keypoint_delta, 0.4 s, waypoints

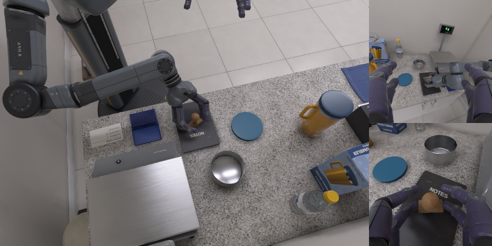R 34 798 396, 46 72 -52, -75 0 -66, 48, tips 22 -34 176, 22 33 176, -22 37 176, -22 -37 176. L 89 464 630, -10 37 -92, -99 -16 4, 151, tips 22 88 176, 22 -88 176, -22 -88 176, -22 88 176. Camera 843, -2 90 44, 100 2 0

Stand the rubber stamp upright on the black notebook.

R501497501547501540448502457t500466500i500536500m500509501r500492501 L500500499
